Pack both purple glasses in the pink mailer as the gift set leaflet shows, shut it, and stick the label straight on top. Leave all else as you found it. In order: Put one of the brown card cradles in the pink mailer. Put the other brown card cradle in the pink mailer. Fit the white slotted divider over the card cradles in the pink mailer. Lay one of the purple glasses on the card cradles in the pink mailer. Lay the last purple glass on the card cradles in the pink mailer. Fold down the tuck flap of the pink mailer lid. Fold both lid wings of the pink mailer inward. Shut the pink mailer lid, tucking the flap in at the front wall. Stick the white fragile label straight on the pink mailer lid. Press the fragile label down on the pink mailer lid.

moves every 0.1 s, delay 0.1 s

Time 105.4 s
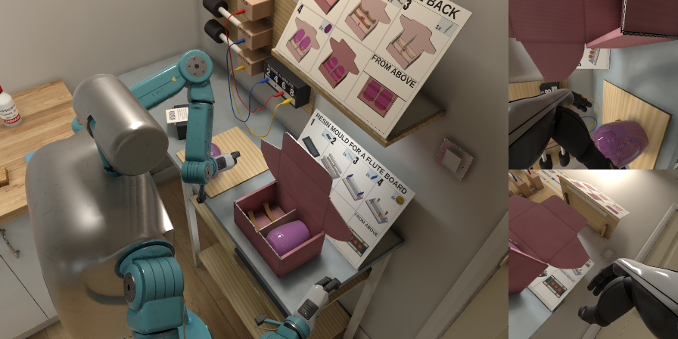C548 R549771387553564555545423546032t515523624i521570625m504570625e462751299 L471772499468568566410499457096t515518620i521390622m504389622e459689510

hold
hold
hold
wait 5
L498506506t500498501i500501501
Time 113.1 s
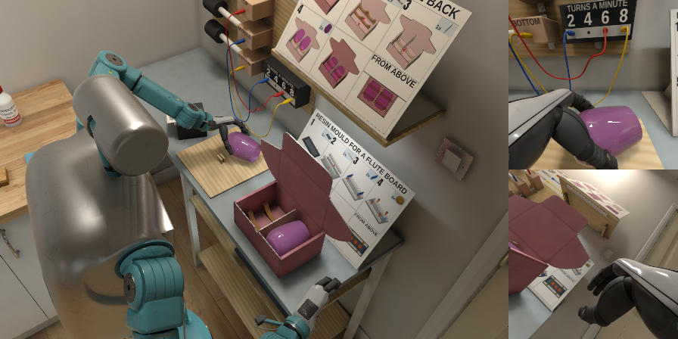C548 R549771387553564555545423546032t515523624i521570625m504570625e462751299 L488788539552580469449500414090t514506624i522401625m504399625e389712540

Li500493498
Lt500503499i499499499
hold
hold
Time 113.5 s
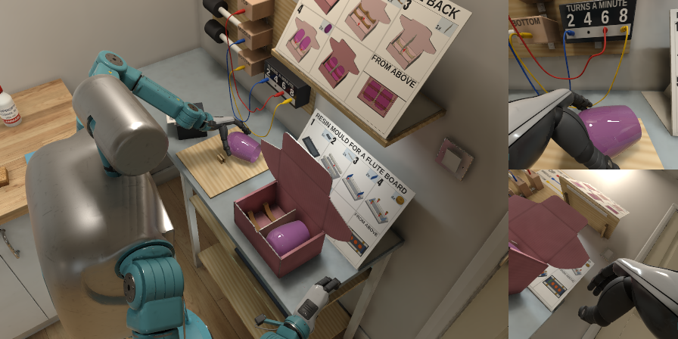C548 R549771387553564555545423546032t515523624i521570625m504570625e462751299 L488788539552580469449500414096t515515622i522390623m504390624e389712540

hold
hold
L496489502t501505497i500494497m501495497
L489479503501502499500t500509494i500489493m501489492
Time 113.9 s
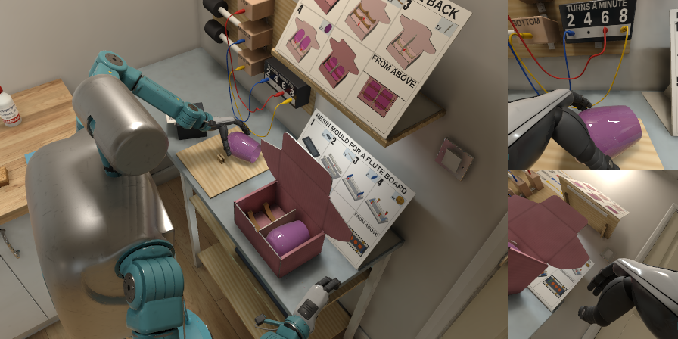C548 R549771387553564555545423546032t515523624i521570625m504570625e462751299 L488787539552580469449500414096t515516621i521391622m504390624e389712540

L480476500503508497500t499513492i500487491m500488491
L472478495506513496500t499510494i500491494m500491493
L471481492508515496500
L473484491509515497500t501502498
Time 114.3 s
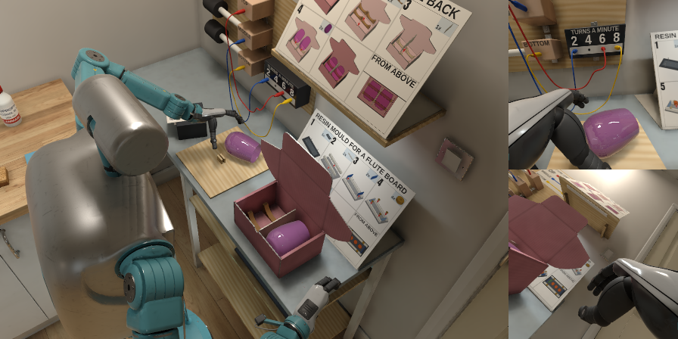C548 R549771387553564555545423546032t515523624i521570625m504570625e462751299 L479777539551580468438508422096t514528614i521378614m504378615e377708537

L477486490509515499500
L481488491510515501500t501500500
L485490491511515502500
L488492491511515503500
